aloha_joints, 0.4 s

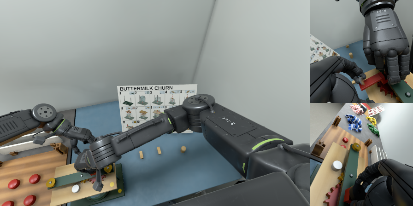R joints 59 6 -98 106 34 -58 41, 318 171 242, 0 0 -100, 36 93 0, 25, tips 10 19 104, 21 57 105, 5 57 105, -8 34 48, -18 33 44. L joints 72 52 -103 90 128 -65 -62, 388 187 244, -47 1 -88, 1 100 0, 40, tips 12 -13 104, 20 -65 106, 5 -66 105, -8 -33 55, -18 -33 50. Torso joints 925. Base. Camera 127 -17 809, 60 -16 -79, -25 -97 0
[1.258, 0.903, -1.800, 1.569, 2.234, -1.126, -1.082, 0.50, 0.012, -0.013, 0.104, 0.020, -0.065, 0.106, 0.005, -0.066, 0.105, -0.008, -0.033, 0.055, -0.018, -0.033, 0.050, 1.032, 0.107, -1.717, 1.852, 0.590, -1.017, 0.720, 0.32, 0.010, 0.019, 0.104, 0.021, 0.057, 0.105, 0.005, 0.057, 0.105, -0.008, 0.034, 0.048, -0.018, 0.033, 0.044, 0.925, 0.000, 0.000, 0.000]

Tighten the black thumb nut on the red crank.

[1.258, 0.903, -1.800, 1.570, 2.234, -1.126, -1.082, 0.50, 0.013, -0.013, 0.104, 0.020, -0.065, 0.105, 0.005, -0.066, 0.105, -0.008, -0.033, 0.055, -0.018, -0.033, 0.049, 1.236, 0.053, -1.821, 1.622, 1.460, -0.728, -0.399, 0.34, 0.012, 0.023, 0.105, 0.020, 0.055, 0.106, 0.005, 0.057, 0.106, -0.008, 0.033, 0.055, -0.018, 0.033, 0.050, 0.925, 0.000, 0.000, 0.000]
